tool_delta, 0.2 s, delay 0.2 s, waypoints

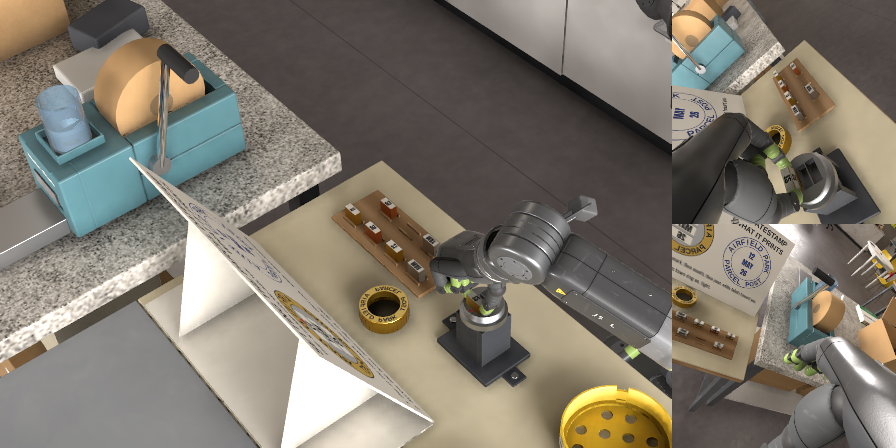R 122 872 1361, 0 100 0, -93 0 -36, 96, tips 15 -12 123, 21 106 124, 4 106 125, -13 107 122, -28 104 102. L 84 1090 929, 0 100 0, 58 0 -81, 11, tips 15 -28 124, 15 -64 125, 7 -45 63, -10 -43 56, -22 -42 51. Base. Camera 1207, -6 71 70, 100 9 0

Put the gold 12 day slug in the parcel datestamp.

R500500500500500500500 L501500502499500500489t501486496i502513496m500500500r500500500l501501500 B499500500
